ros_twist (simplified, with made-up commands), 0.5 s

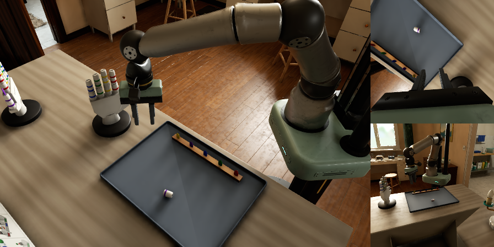R 598 102 179, 0 11 -99, 100 0 0, 34. Base. Camera 531 684 743, -6 -70 -71, -100 8 1

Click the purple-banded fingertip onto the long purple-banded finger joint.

twist: {linear: {x: -0.055, y: 0.124, z: -0.082}, angular: {x: -0.76, y: -0.20, z: 0.95}}
gripper: {position: 0.034}
cmd_vel: {linear: {x: 0.000, y: 0.000}, angular: {z: 0.000}}
